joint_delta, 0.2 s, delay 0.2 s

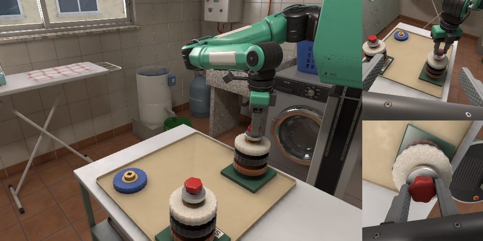R joints 66 48 -67 116 -102 101 132, 514 -214 179, -1 0 -100, -93 -37 1, 36. L joints 58 39 -38 104 110 -66 141, 592 79 392, 5 -93 -36, -100 -4 -4, 110. Torso joints 710. Base. Camera 1185 -3 533, -73 -52 -44, -58 82 -1

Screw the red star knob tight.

R503500500503500504504518 B500500500
